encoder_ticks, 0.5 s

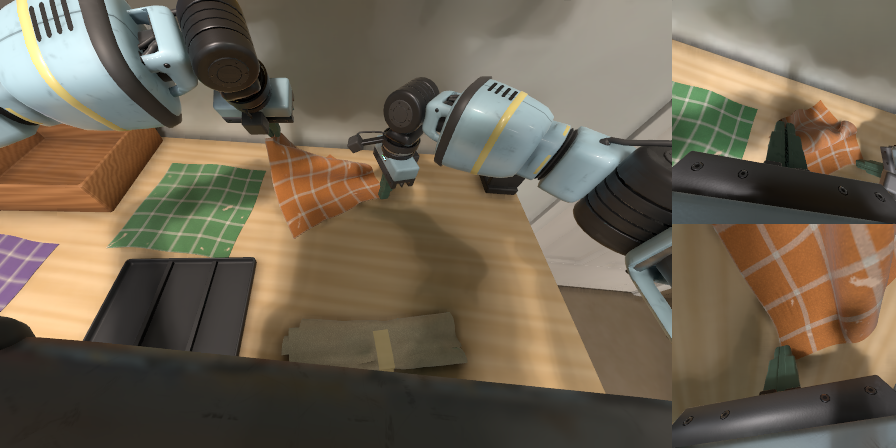R joints 115 17 -88 72 86 -86 -54, 597 -73 14, -2 5 -100, 95 32 0, 0. L joints 128 37 -88 103 66 -83 72, 615 166 155, 53 3 -85, 7 -100 1, 2. Torso joints 342. Base. Head 5 55. Camera 206 6 432, 57 5 -82, 9 -100 0
3354,2237,1045,2862,3030,1070,1434,0,3499,2470,1047,3225,2799,1101,2864,2,342,0,0,2048,2105,2674

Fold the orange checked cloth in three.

3348,2235,1043,2857,3029,1074,1431,0,3520,2490,1034,3242,2802,1110,2866,0,343,0,0,2048,2105,2674
